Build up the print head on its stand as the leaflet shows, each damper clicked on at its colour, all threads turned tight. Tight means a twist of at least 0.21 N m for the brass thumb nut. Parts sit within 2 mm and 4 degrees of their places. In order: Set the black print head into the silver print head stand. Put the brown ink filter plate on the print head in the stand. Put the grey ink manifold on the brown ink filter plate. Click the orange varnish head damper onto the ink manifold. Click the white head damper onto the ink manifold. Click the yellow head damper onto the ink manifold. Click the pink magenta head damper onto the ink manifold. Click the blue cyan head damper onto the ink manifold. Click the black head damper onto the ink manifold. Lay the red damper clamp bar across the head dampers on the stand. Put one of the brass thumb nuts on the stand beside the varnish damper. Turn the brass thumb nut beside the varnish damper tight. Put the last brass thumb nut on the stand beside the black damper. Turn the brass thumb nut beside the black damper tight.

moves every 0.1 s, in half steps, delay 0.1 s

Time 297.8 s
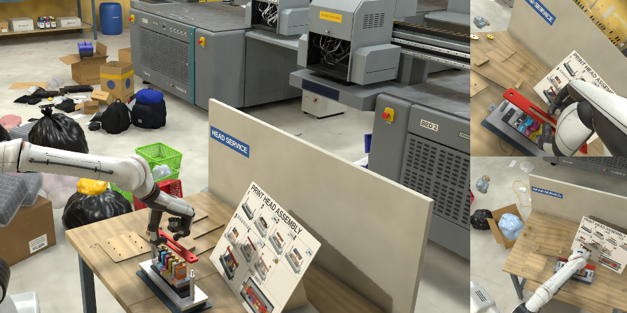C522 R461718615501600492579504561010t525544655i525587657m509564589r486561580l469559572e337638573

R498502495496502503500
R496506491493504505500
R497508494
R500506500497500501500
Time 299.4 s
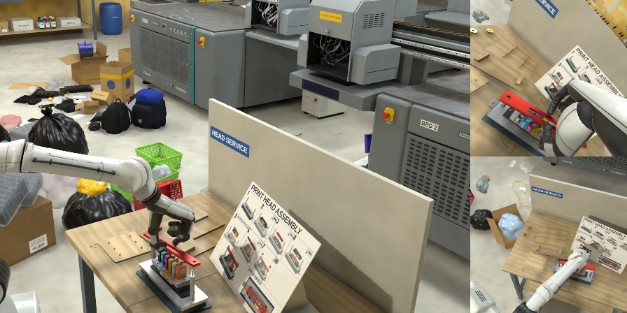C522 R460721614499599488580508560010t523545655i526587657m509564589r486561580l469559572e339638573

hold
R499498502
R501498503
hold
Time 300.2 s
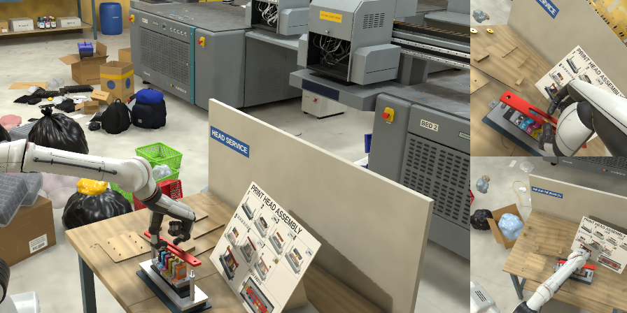C522 R461722615499599488580508560010t523545655i526587657m509564589r486561580l469559572e340638573

R499498497
R497498496t502514494
R496498495
hold
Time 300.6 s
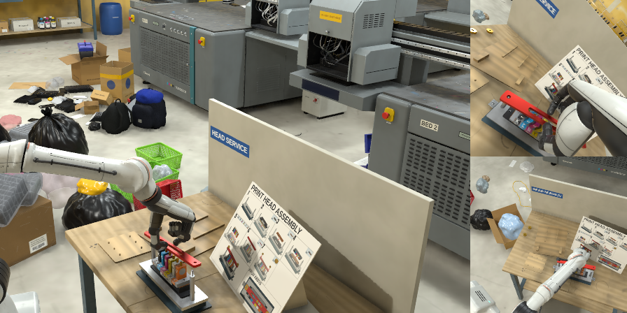C522 R461722614499599488580508560010t523545655i526587657m509564589r486561580l469559572e339638573

hold
R500498500
hold
hold
hold
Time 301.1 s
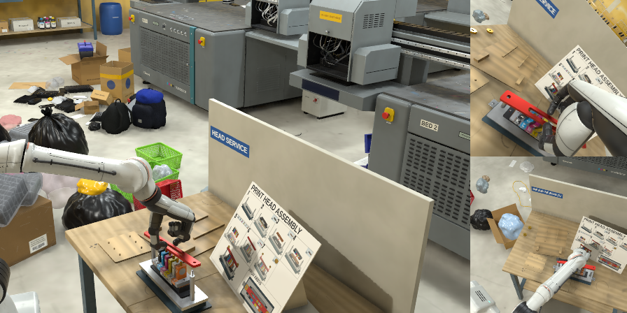C522 R461722614499599488580508560010t523545655i526587657m509564589r486561580l469559572e339638573

R498490499t503514494
R498480499
R498476499
R498478499
R501486498
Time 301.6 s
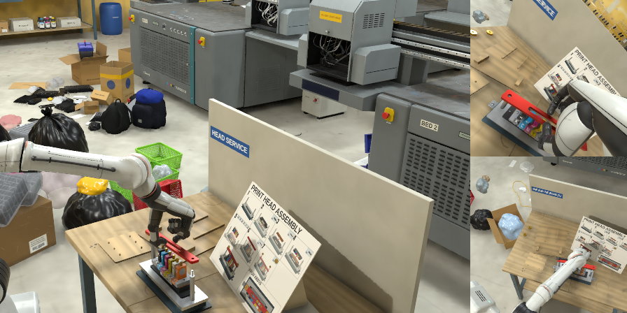C522 R460719614499599488580508560010t525545655i526587657m509564589r486561580l469559572e339638573

R501494498
hold
R498498499
hold
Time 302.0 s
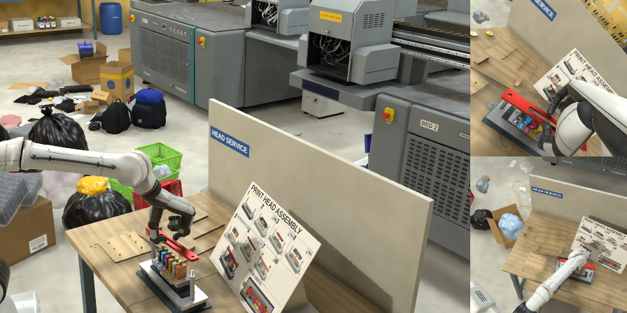C522 R461717614499599488580508560010t525545655i526587657m509564589r486561580l469559572e339638573

hold
R496504498504502497500
R496510495506506492500
R496512495
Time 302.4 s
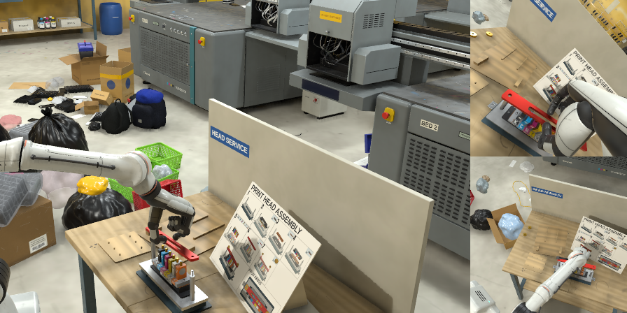C522 R460718614499599489580507559010t525545655i526587657m509564589r486561580l469559572e338638573

R496510498502502496500
R499510502
R501506503
R502504501
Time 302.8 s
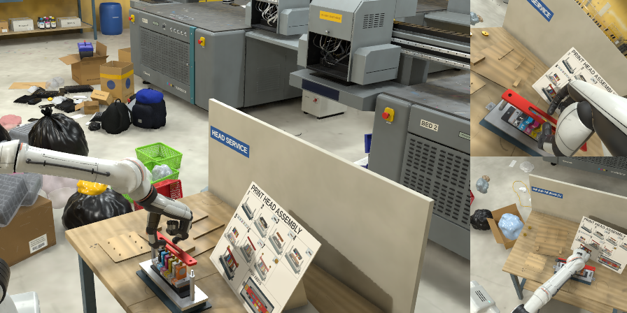C522 R460720614502600491582503558010t525545655i526587657m509564589r486561580l469559572e336638572

R502504501
R502504501
R502502501
R503500499501500498500
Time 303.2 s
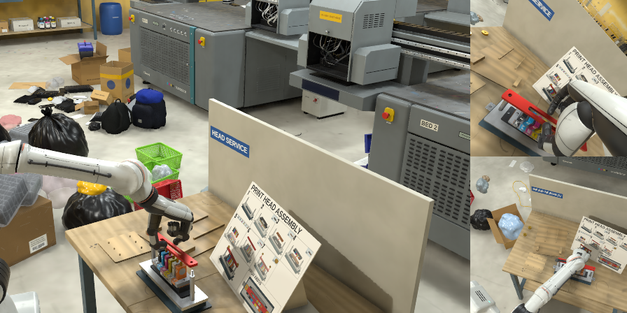C522 R461722615502600491582503558010t525545655i526587657m509564589r486561580l469559572e337638573

R500498496
R497498494
R496498495
R496498495
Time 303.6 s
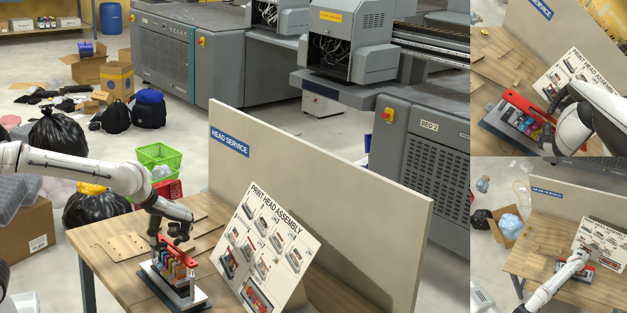C522 R461722614503600492582502558010t525545655i526587657m509564589r486561580l469559572e336638573

R496498495
R495498497
R496500500
hold
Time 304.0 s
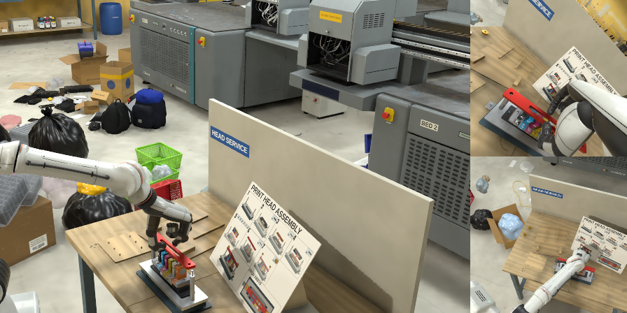C522 R460722614503600492582502558010t526545655i526587657m509564589r486561580l469559572e335638572

R498498504
R500498504
R503498504
R503500504
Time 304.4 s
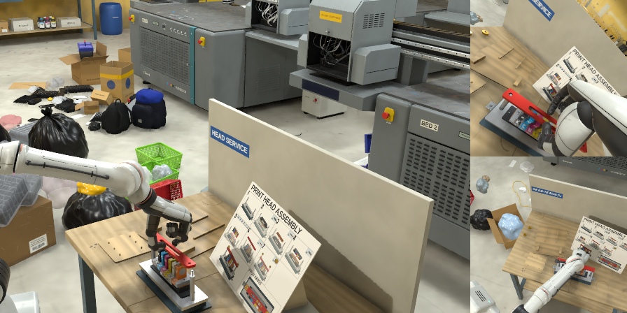C522 R460722614503600491582502558010t525545655i526587657m509564589r486561580l469559572e335638572

R504500502t502513495i501486493
hold
R503498499
R500498496
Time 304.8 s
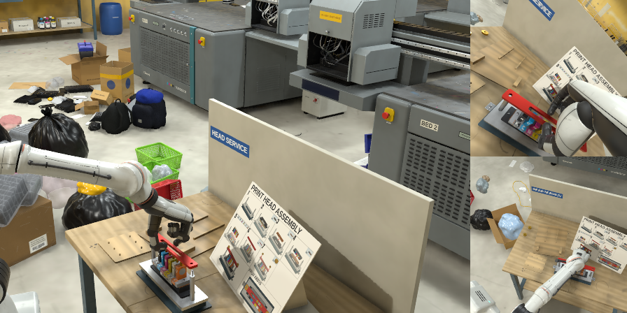C522 R461722615503600492582503558010t524544655i525587657m509564589r486561580l469559572e336638573

R496498495t503515493
R495498497500502500500
hold
hold
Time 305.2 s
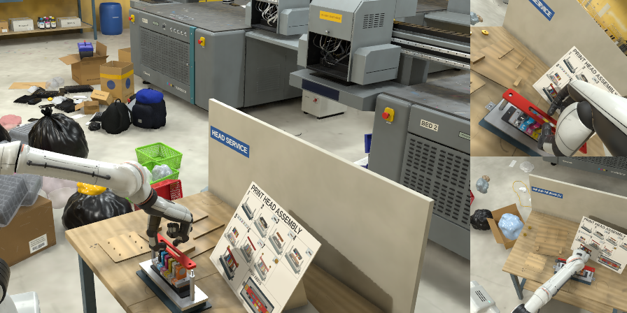C522 R460722614503600492582502557010t525544656i525586657m509564589r486561580l469559572e336638572

hold
hold
R503504499498498504500
R504510502497496505500
R502514501
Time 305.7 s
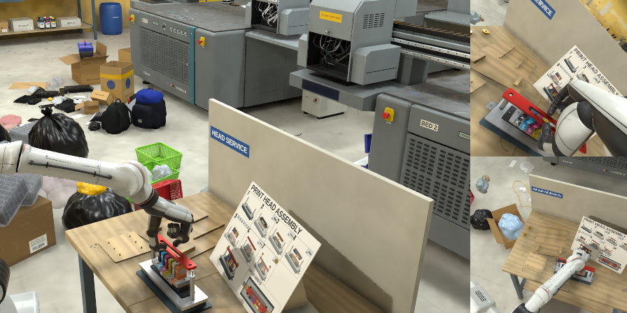C522 R461723614501600491581505558010t525544656i525586657m509564589r486561580l469559572e337638573

R499510497502500501500
R497508496
R499506497502500501500
R500504500502500501500
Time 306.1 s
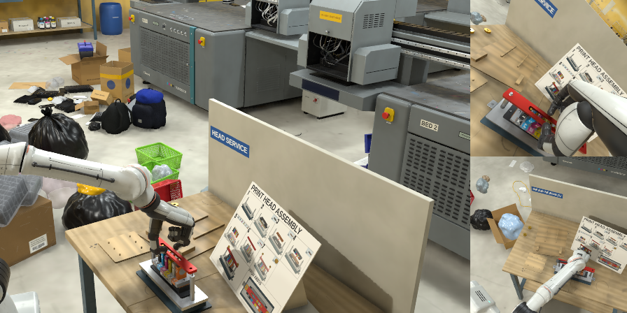C522 R461726614500600491581505559010t525544656i525586657m509564589r486561580l469559572e339638573

R502502501502498501500
R502502501502498501500
R502502501502498501500
R503500499502498501500
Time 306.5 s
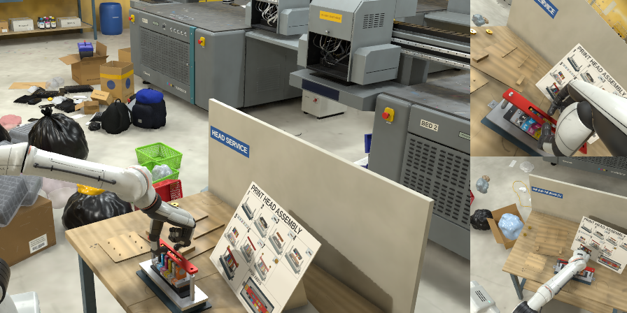C522 R461726615499600492580505560010t525544656i525586657m509564589r486561580l469559572e340638573

R501498498502498501500
R501500498504500502500
R499502497504502502500
R499506497505502503500
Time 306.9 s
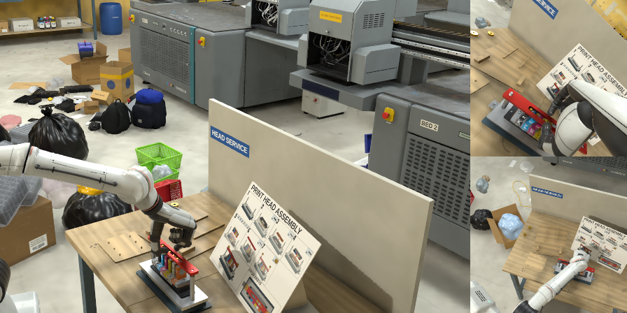C522 R461727615498600494579505561010t525544656i525586657m509564589r486561580l469559572e341638574

R499506497504502505500
R499504497503502504500
hold
hold
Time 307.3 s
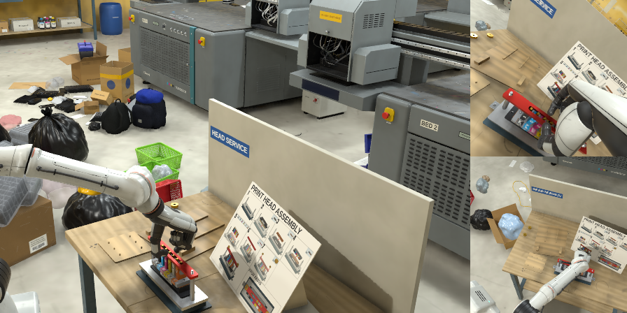C522 R461728615496600497580505560010t525544656i525586657m509564589r486561580l469559572e342638574

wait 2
Rt501513495i502490497m500499501
Rt502504507i499505512m499494515
Rt499480520i501530522m498508556r500499502l501499502
Rt496455521i505555519m498555582r500497509l501499504
Rt496449512i504551507m499579570r500497511l501497509
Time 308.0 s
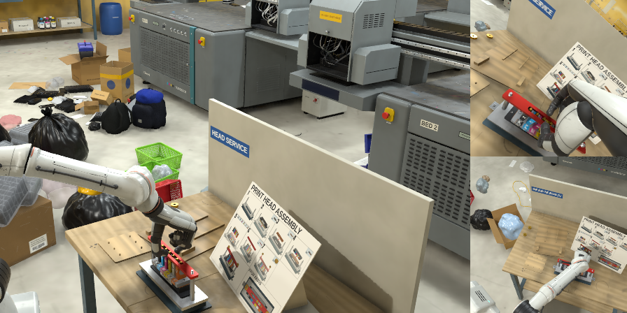C522 R461728614496600497580505560012t526542665i524595670m508558609r486561580l469559572e342638574

Rt498461501i506530499m502575532r500498509l501498506
Rt499480497i505507499m502544507r500499507l500499503
Ri505504499m502518499r500500503l500500502
Rt499496499r500500502l500500502
